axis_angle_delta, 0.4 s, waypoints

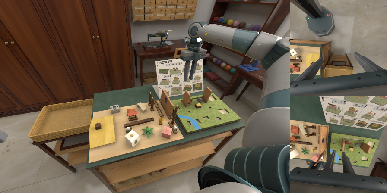R 548 -550 1065, -11 2 -99, -21 -98 1, 26. L 462 317 1150, 0 0 -100, 0 100 0, 128. Base. Head -27 41. Camera 130 -39 1451, 67 -34 -66, -45 -89 0

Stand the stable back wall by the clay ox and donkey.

right position: 2.3 9.2 -5.1; rotation: 0.36 0.93 -0.02 3.2
left position: 0.0 0.0 0.0; rotation: -0.38 -0.92 -0.05 0.1
base: 0.0 0.0 0.0
